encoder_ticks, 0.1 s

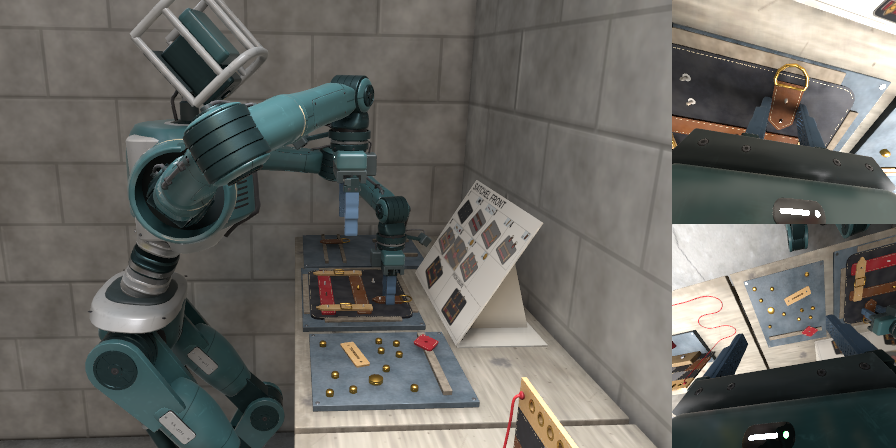R joints 140 62 -112 122 -59 97 -122, 333 -250 284, 0 0 -100, 0 100 0, 110. L joints 84 19 -99 89 84 -79 71, 461 41 17, 0 0 -100, 1 -100 0, 35. Torso joints 320. Base. Camera 244 -1192 539, 7 96 -27, 100 -7 2
3640,2748,773,3437,1377,3156,661,110,2999,2267,919,3062,3006,1153,2859,35,320,0,0,2048

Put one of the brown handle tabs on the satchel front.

3640,2748,773,3437,1377,3156,661,110,2999,2267,919,3062,3006,1153,2859,48,320,0,0,2048
